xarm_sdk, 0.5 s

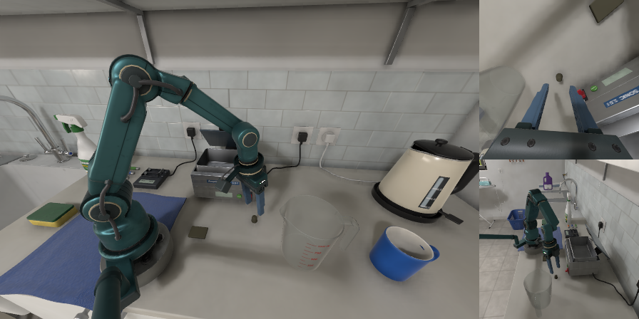R 293 -99 73, 17 0 -98, 0 100 0, 42. Camera 56 -330 429, 53 67 -52, 78 -62 0
arm.set_servo_cartesian([293.5, -99.1, 72.9, 179.8, 10.0, -180.0])
arm.set_gripper_position(448)

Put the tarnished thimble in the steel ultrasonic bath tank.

arm.set_servo_cartesian([296.1, -100.2, 56.3, 180.1, 10.2, -180.0])
